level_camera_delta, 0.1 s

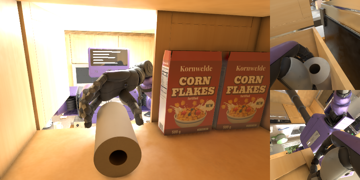R -425 250 965, 99 0 14, -11 57 81, 5, tips 29 61 194, 31 106 197, 11 79 110, -17 75 98, -39 74 89. L -65 249 511, 15 38 -91, 98 6 19, 146, tips 26 4 218, 37 -168 219, 7 -168 219, -22 -169 213, -48 -168 186. Camera 310, 1 27 96, 100 -2 0

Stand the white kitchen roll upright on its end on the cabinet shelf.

R500501498500500500495t502517493i503480491m500499501r500500500l501499500 L500500500500500500498t501496500i500504501m500500500r500500500l500499500
